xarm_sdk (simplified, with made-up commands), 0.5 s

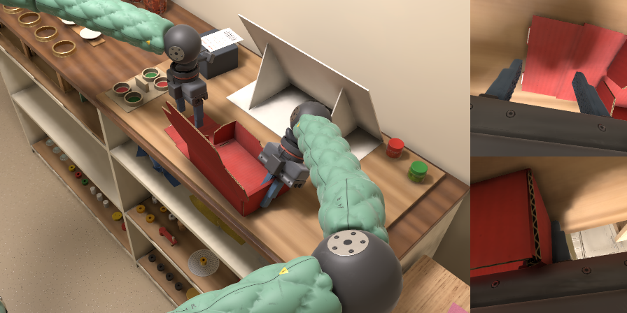R 733 69 31, -58 -8 -81, 13 -99 1, 9. L 705 380 55, 0 -6 -100, 14 -99 6, 70. Base. Camera 306 -531 939, 35 60 -72, 87 -50 1
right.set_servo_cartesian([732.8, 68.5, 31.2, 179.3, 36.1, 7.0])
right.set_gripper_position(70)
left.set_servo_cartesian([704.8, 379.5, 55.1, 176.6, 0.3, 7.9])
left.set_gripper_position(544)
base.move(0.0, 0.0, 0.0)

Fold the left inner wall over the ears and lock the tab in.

right.set_servo_cartesian([732.5, 67.0, 15.3, 178.4, 40.0, 6.8])
right.set_gripper_position(33)
left.set_servo_cartesian([706.8, 379.9, 53.4, 176.6, 0.4, 7.9])
base.move(0.2, 0.1, 0.0)
